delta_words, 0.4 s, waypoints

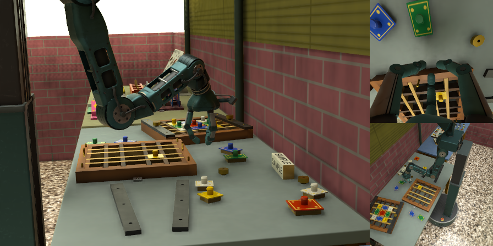R 51 358 1606, 1 100 0, -51 0 -86, 26, tips 0 -22 152, 18 11 152, -18 11 152. Base. Camera 438, -1 19 98, 100 3 0

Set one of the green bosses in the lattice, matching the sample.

R right 97 down 17 away 23 cw 11 open 1i500500500m500500500 B500500500
